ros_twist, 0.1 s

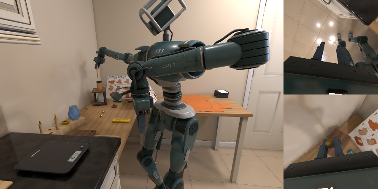R 227 -891 406, 26 -53 -81, -91 -42 -1, 19. L 371 272 271, -1 1 -100, -35 -94 0, 37. Base. Camera 611 694 536, -49 -83 -28, -86 51 -3

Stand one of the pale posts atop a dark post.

right_twist: {linear: {x: 0.000, y: 0.000, z: 0.000}, angular: {x: 0.00, y: 0.00, z: 0.00}}
right_gripper: {position: 0.000}
left_twist: {linear: {x: 0.000, y: 0.000, z: 0.000}, angular: {x: 0.00, y: 0.00, z: 0.00}}
left_gripper: {position: 0.037}
cmd_vel: {linear: {x: -0.051, y: -0.130}, angular: {z: -0.16}}
